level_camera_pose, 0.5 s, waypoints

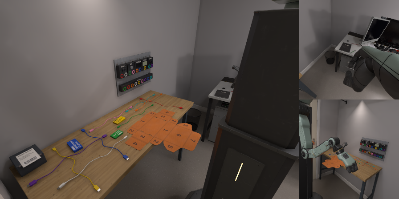R 682 465 1147, -30 93 23, 62 0 79, 4, tips 23 39 129, 24 73 131, 8 52 90, -13 48 80. Base. Camera 689, 0 45 89, 100 0 0
R671616537470593523562500579004t500500500i500500500m500500500r500500500 B500500500

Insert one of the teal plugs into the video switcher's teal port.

R670616537i499500500 B541504622
